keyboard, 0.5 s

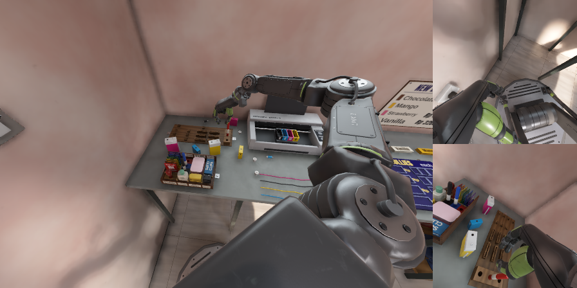R 30 450 558, -1 100 0, -97 -1 26, 21, tips 15 29 124, 24 65 126, 6 65 126, -10 40 66, -22 39 60. L -206 786 -106, 67 74 -4, 53 -52 -67, 96, tips 15 12 123, 21 -106 124, 4 -106 125, -13 -107 122, -28 -104 102. Base. Head -33 48. Camera 1417, 0 74 67, 100 0 0

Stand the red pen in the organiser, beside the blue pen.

R> d32 f1 w34 q2
